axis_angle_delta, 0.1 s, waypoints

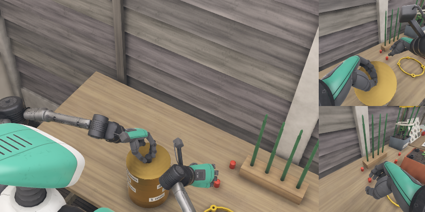R 527 -252 170, 52 32 -79, 52 -85 0, 30, tips 15 24 124, 21 69 125, 3 69 125, -13 70 122, -27 72 110. L 450 -89 206, -7 -46 -89, -97 22 -3, 17, tips 15 -31 124, 24 -63 125, 6 -63 125, -10 -43 56, -22 -42 51. Camera -303 -571 1457, 58 34 -74, 53 -85 2

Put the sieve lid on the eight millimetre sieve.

right position: 0.0 0.0 0.0; rotation: 0.91 0.19 0.37 0.3; thumb: 0.0 0.0 0.0; index: 0.0 -0.1 0.0; middle: 0.0 0.0 0.0; ring: 0.0 0.0 0.0; little: 0.0 0.0 0.0
left position: 0.0 -0.1 -0.1; rotation: 0.99 0.09 0.05 0.5; gripper: 1.5; thumb: 0.0 0.1 0.0; index: 0.0 -0.1 0.0; middle: 0.0 -0.1 0.0; ring: 0.0 0.0 0.0; little: 0.1 0.1 0.0
